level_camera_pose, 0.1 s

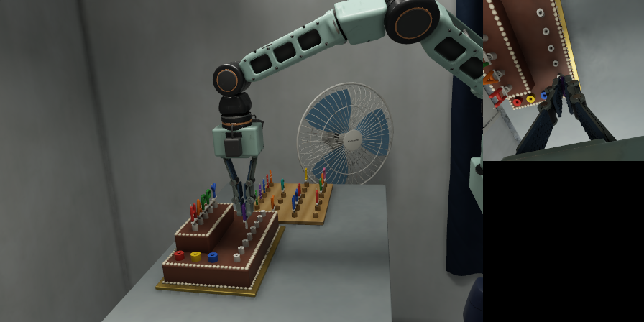R -25 375 969, 0 100 0, 96 0 -27, 6. Base. Camera 539, -2 27 96, 100 8 0
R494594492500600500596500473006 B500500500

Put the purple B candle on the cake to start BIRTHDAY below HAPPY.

R489596484500600500596500473000
